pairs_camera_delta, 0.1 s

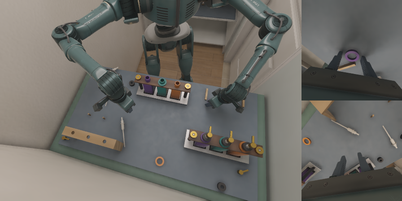R -108 29 658, 10 39 91, -74 -58 33, 36. L 328 6 794, -5 18 98, -84 52 -14, 56. Base. Camera 783, -9 -39 -91

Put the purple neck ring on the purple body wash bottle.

R: position x=+0 y=+0 z=+0 | L: position x=+0 y=+0 z=+0 grip=-19 | base forward=+0 left=+0 turn_left=+0.0
